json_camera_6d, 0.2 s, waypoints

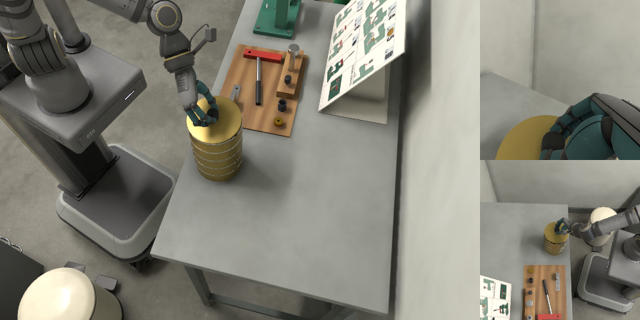R -61 -101 840, 55 46 70, -22 88 -41, 20, tips 12 21 104, 17 54 106, 3 55 105. Base. Camera 882, -2 -51 -86
{"arm": {"position": [-0.061, -0.101, 0.840], "rotation": [0.807, -0.076, -0.586, -0.217, 0.885, -0.413], "gripper": 0.020, "thumb": [0.012, 0.021, 0.104], "index": [0.017, 0.054, 0.106], "middle": [0.003, 0.055, 0.105]}, "base": [0.000, 0.000, 0.000]}

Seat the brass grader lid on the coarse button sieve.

{"arm": {"position": [-0.062, -0.100, 0.845], "rotation": [0.815, -0.115, -0.568, -0.219, 0.846, -0.486], "gripper": 0.006, "thumb": [0.015, 0.041, 0.098], "index": [0.017, 0.041, 0.101], "middle": [0.003, 0.049, 0.103]}, "base": [0.001, -0.001, 0.000]}
